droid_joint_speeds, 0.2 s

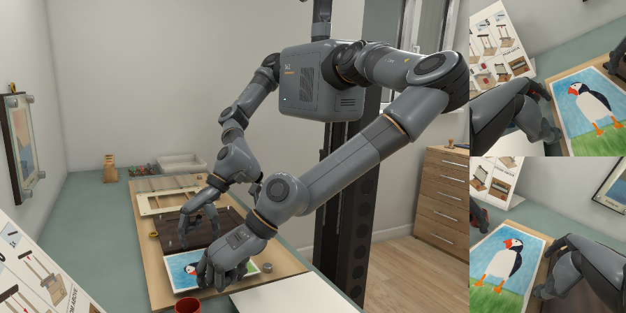R joints 51 -1 -80 66 11 -66 105, 542 204 40, 2 24 -97, 99 -15 -1, 41, tips 17 6 124, 27 83 125, 6 44 74, -13 40 66. L joints 28 81 -70 99 33 -16 76, 546 378 38, 0 -23 -97, -99 -11 2, 39, tips 17 -8 123, 27 -84 125, 6 -44 75, -13 -40 66. Torso joints 729. Base. Camera 735 886 425, -38 -89 -23, -92 39 0

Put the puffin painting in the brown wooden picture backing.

[-0.03, -0.05, -0.04, -0.15, -0.03, 0.11, 0.02, 0.57, -0.001, 0.005, 0.000, 0.000, 0.000, 0.000, 0.000, 0.000, -0.005, 0.000, 0.000, 0.000, -0.04, -0.09, 0.02, -0.10, -0.05, 0.02, 0.00, 0.59, 0.000, 0.000, 0.000, 0.000, 0.000, 0.000, 0.000, 0.000, 0.000, 0.000, 0.000, 0.000, 0.000, 0.000, 0.000, 0.00]
